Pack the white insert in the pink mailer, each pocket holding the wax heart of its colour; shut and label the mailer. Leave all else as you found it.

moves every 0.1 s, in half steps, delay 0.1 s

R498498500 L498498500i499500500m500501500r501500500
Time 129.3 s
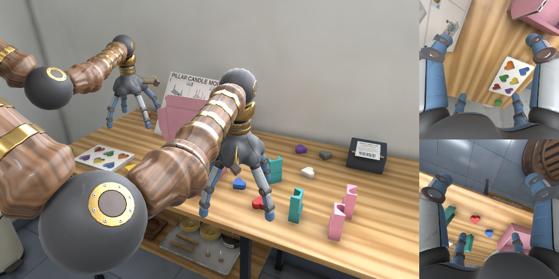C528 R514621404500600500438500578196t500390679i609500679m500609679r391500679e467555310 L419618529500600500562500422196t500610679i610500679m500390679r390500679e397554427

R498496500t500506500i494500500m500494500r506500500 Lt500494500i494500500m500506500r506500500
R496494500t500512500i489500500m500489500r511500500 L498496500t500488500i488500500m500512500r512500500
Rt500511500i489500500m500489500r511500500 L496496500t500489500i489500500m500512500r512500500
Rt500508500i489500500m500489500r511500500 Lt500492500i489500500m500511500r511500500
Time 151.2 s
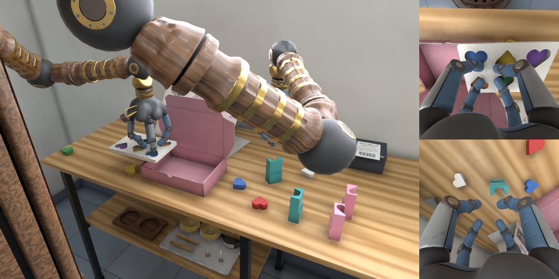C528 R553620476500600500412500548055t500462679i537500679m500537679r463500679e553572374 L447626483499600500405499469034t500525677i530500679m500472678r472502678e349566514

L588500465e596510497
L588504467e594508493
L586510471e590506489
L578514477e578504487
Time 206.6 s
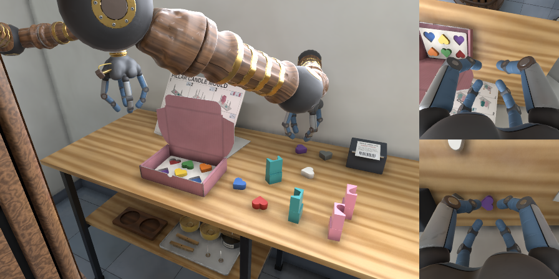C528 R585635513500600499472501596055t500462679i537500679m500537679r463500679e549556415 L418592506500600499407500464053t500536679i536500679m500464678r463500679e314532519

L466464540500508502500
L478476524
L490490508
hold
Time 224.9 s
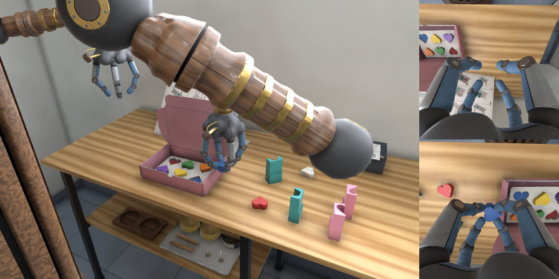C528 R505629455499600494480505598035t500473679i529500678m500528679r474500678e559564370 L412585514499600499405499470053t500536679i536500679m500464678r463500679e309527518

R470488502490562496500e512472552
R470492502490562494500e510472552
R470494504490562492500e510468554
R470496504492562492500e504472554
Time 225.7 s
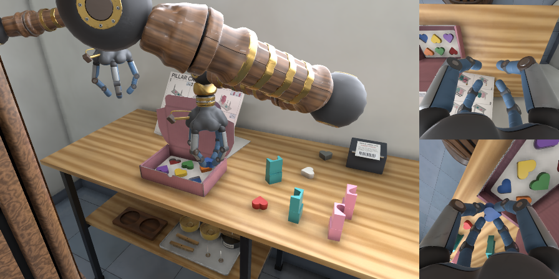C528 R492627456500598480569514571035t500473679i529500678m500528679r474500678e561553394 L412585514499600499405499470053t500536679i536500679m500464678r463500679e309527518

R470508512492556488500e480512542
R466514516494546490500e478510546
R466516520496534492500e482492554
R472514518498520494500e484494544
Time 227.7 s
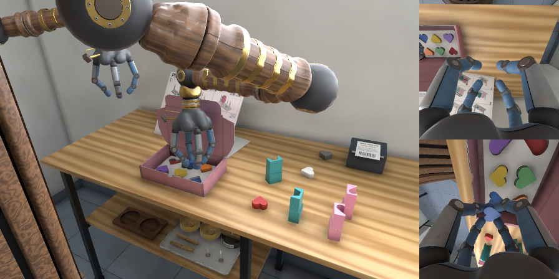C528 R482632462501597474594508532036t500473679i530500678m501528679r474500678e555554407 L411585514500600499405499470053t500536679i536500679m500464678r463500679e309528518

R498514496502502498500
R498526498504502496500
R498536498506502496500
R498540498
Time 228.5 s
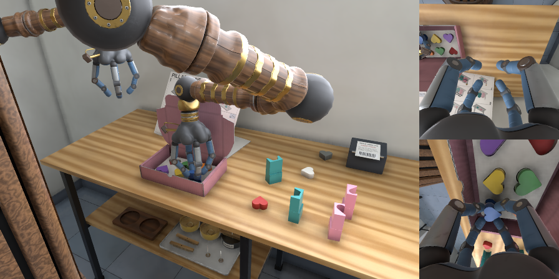C528 R481644462503597477595504530036t500473679i529500679m500528679r474500678e552559406 L411585514500600499405499470053t500536679i536500679m500464678r463500679e309528518

R500504498
hold
R500500498t501505498i492500496m500491496r506501497
Rt500502499i497500499m500497499r502500499
Rt500499500i501500500m500501500r499500500
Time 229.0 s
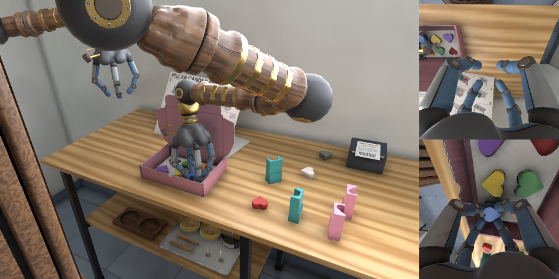C528 R481645462503597478595504531037t500473679i529501679m500529679r473500679e552559406 L411585514500600499405499470053t500536679i536500679m500464678r463500679e309528518

Rt500499500i501500500m500501500r499500500
Rt500498500i502500500m500502500r498500500
Rt500497500i502500500m500502500r498500500
Rt500496500i503500500m500503500r496500500
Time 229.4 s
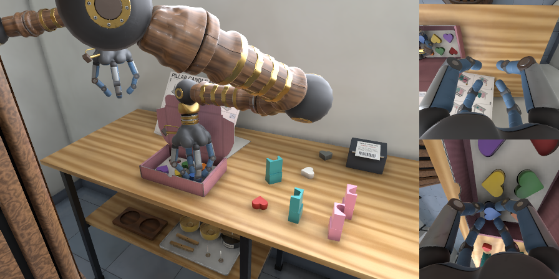C528 R481645462503597478595504530042t500470679i532501679m500532679r471500679e552559406 L411585514500600499405499470053t500536679i536500679m500464678r463500679e309528518

Ri501500500r496500500
Rt500498500
Rm500500499
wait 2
R500488496
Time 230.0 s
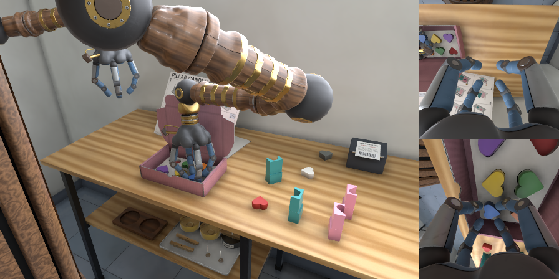C528 R481645463503597478595504531046t500467679i533501679m500533679r467500679e552559406 L411585514500600499405499470053t500536679i536500679m500464678r463500679e309528518

R502476496
R508462494
R518450488500498500500t500497500i503499500m500503500r497500500
R538446474502494502500t500495500i505499500m500505500r495500500
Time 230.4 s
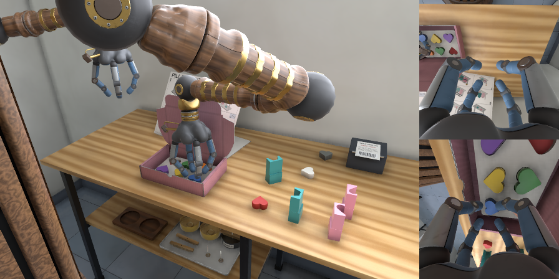C528 R483639462503597478595504531046t500467679i533501679m500533679r467500679e555556404 L411585514500600499405499470053t500536679i536500679m500464678r463500679e309528518

R558450462504490502500e544458444
R576466451506486502500e551452422
R590480443506482504500i501500500e549454402
R596494439506480504500e541458390
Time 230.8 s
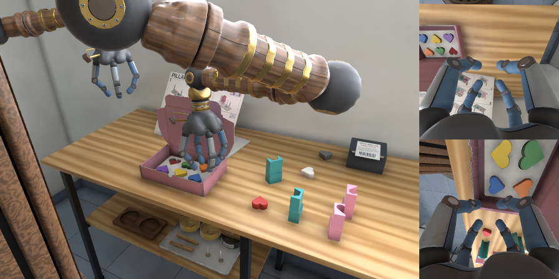C528 R496630454503598482592504539056t500462679i538500679m500537679r462500679e566546387 L411585514500600499405499470053t500536679i536500679m500464678r463500679e308528518

R598506439506480502500e533460388
R598514439506480502500e525460388
R594516441506482502500e515466392
R584514447504486502500e509468408
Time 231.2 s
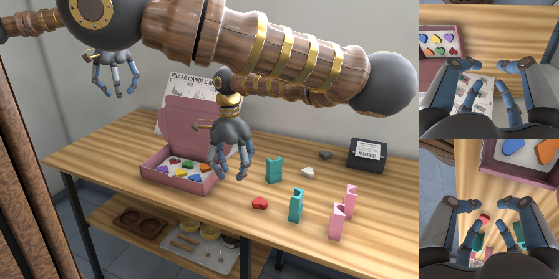C528 R518632441503599488585504553056t500462679i538500679m500538679r462500679e571538361 L412585514500600499405499470053t500536679i536500679m500464678r463500679e308528518

R572514453502492500500e505472426
R552510466502496500500e500480452
R532506480
R514502492
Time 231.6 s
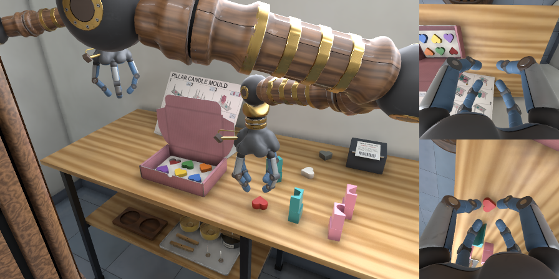C528 R533635432502599490581504558056t500462679i538500679m500538679r462500679e572533348 L412585514499600499405499470053t500536679i536500679m500464678r463500679e309528518

R502500496500500498500
hold
hold
hold
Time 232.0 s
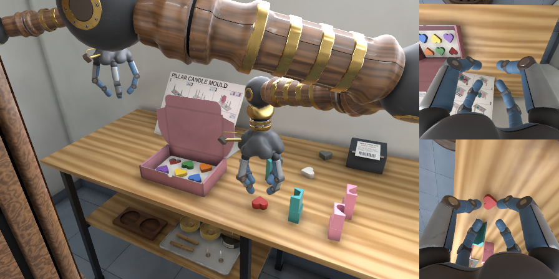C528 R533635432503599490581503558056t500462679i538500679m500538679r462500679e572533348 L412585514499600499405499470053t500536679i536500679m500464678r463500679e309528518

hold
hold
R498498500
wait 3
R498506498
R496514496
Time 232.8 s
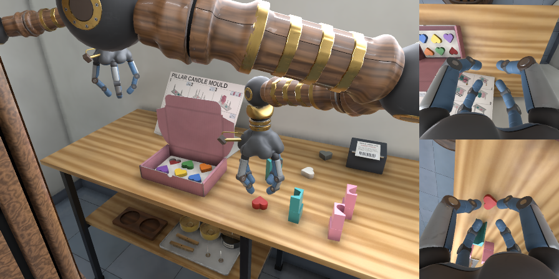C528 R533636432503599490581503558056t500462679i538500679m500538679r462500679e572533348 L412585514499600499405499470053t500536679i536500679m500464678r463500679e309528518

R496524494
R496534492500502500500
R496540492
R496542492
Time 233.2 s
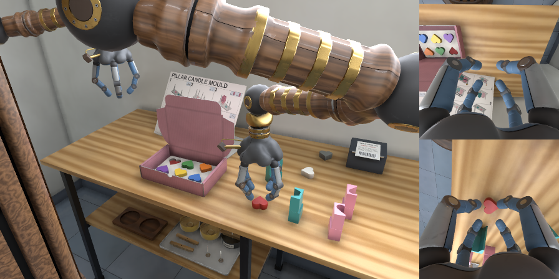C528 R533643431503599490582503558056t500462679i538500679m500538679r462500679e570538348 L412585514499600499405499470053t500536679i536500679m500464678r463500679e309528518

R498536494500500500500
R500526496
R500516496
R498508498
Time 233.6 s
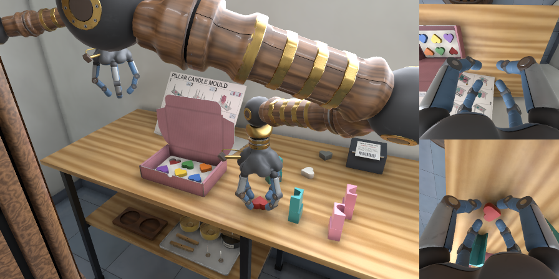C528 R533650430503599490582504558056t500462679i538500679m500538679r462500679e569541348 L412585514499600499405499470053t500536679i536500679m500464678r463500679e309528518

hold
hold
Rt500503500i497500500m500498500r503500500
Rt500505500i495500500m500496500r505500500
Rt500505500i495500500m500496500
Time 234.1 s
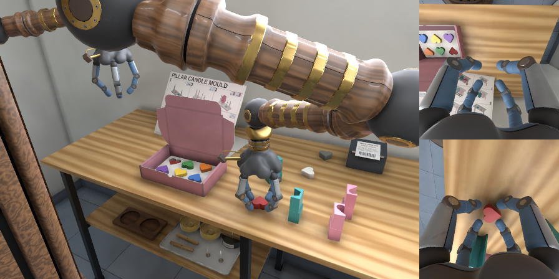C528 R533650430503599490582503558050t500466679i534500679m500535679r465500679e569542348 L412585514499600499405499470053t500536679i536500679m500464678r463500679e309528518

Rt500505500i495500500m500496500r505500500
Rt500505500i495500500m500496500r505500500
Rt500505500i495500500m500496500r505500500
Rt500505500i494500500m500495500r505500500
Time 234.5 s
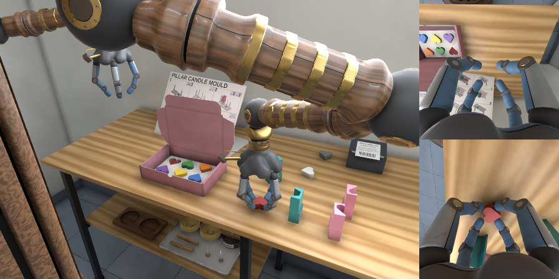C528 R533650430503599490582503558040t500472679i529500679m500531679r470500679e569542348 L412585514499600499405499470053t500536679i536500679m500464678r463500679e309528518

Rt500505500i494500500m500495500r505500500
Rt500502499i496500498m500497499r504500498
Rt500505497i491500495m500491496r509500495
Rt500509494i486500492m500486492r514500492
Rt500510495i485500493m500485493r515500493
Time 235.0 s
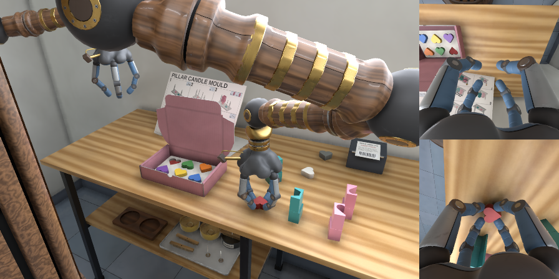C528 R533650430503599490582503558037t500473679i528500679m500530679r472500679e569542348 L412585514499600499405499470053t500536679i536500679m500464678r463500679e309528518

Rm500486493
Ri486500493r513501494
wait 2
R498490500e504492508
R496480502e506486510
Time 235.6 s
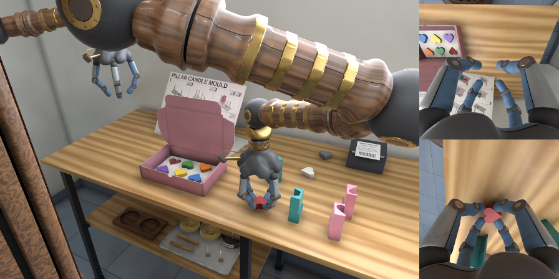C528 R533649430503599490582504558037t500473678i527500679m500529678r473500678e569541348 L412585514499600499405499470053t500536679i536500679m500464678r463500679e309528518

R486468512500496500500
R472460522502490500500
R456460530502478500500
R448462536504464502500
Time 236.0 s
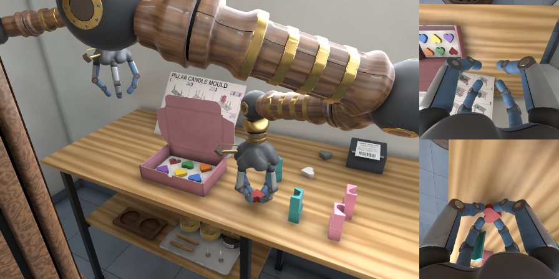C528 R529643433503600491578503562037t500473678i527500679m500529678r473500678e571538353 L412585514499600499405499470053t500536679i536500679m500464678r463500679e309527518

R446466536506452502500e510478560
R450472534506442502500e512470560
R452476532506438502500e508472560
R454478530506438500500e506472558
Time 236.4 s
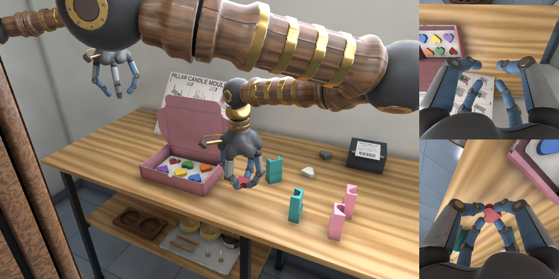C528 R518636442505600496549501587037t500473678i527500679m500529678r473500678e573532366 L412585514499600499405499470053t500536679i536500679m500464678r463500679e309528518

R454478530508436500500e504466560
R454480532506436498500
R454480532506438496500
R454482532506438496500
